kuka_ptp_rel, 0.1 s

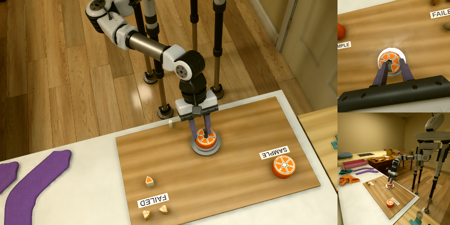R joints 86 81 -88 117 -113 75 37, 723 -209 71, 43 -4 -90, -9 -100 0, 32. Torso joints 577. Camera 1145 -407 963, -50 13 -85, 37 92 -8

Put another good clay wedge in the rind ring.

PTP_REL {A1 0.10, A2 0.13, A3 0.22, A4 0.00, A5 0.27, A6 0.08, A7 -0.15}
GRIP(36.5)
